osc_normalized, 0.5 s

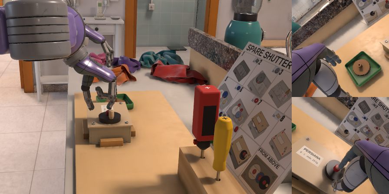R 475 -28 111, 0 0 -100, 100 0 0, 18, tips 15 23 125, 15 70 125, 6 43 74, -10 40 66. L 475 269 149, 0 0 -100, -100 1 0, 85, tips 15 3 124, 21 -96 126, 4 -97 125, -12 -98 122. Base. Camera 414 -905 445, 19 92 -33, 98 -19 3

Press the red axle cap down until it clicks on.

[0.003, -0.004, -0.078, 0.000, 0.000, 0.000, 0.62, 0.000, 0.000, 0.000, 0.000, 0.000, 0.000, 0.000, 0.000, 0.000, 0.000, 0.000, 0.000, 0.000, 0.000, 0.000, 0.000, 0.000, 0.000, -0.77, 0.000, 0.000, 0.000, 0.000, 0.000, 0.000, 0.000, 0.000, 0.000, 0.000, 0.000, 0.000, 0.000, 0.000, 0.000]
